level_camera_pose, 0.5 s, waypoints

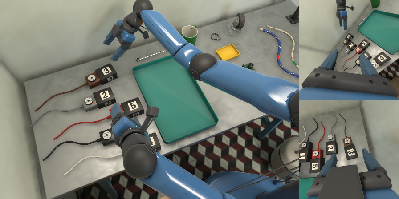R -165 857 700, -61 74 -26, -40 0 92, 82. L -76 703 325, -24 59 77, 67 67 -31, 68. Camera 1033, 0 88 48, 100 0 0
R459714425439574474460500592082 L481676331476559577567567469068

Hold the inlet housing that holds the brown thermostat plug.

R459735425438574474460500592082 L481676331477559577567567469068
